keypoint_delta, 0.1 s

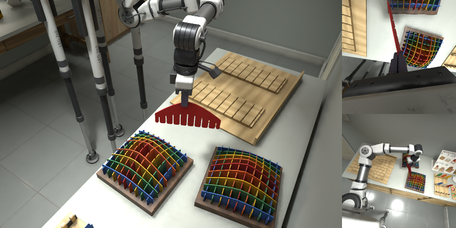R 46 551 630, 1 100 0, -15 0 -99, 1. Base. Camera 1631, 0 69 72, 100 -1 0

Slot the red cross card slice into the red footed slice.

R454487476501501494497501504 B500500500
